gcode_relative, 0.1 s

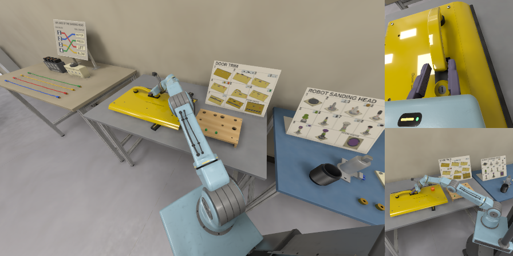R 888 -28 91, 68 53 -50, 62 -79 0, 36. Head -30 47. Camera 10 145 595, 59 -34 -73, -50 -87 0

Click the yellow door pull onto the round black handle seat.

G91 G1 X-2.8 Y-2.5 Z7.9
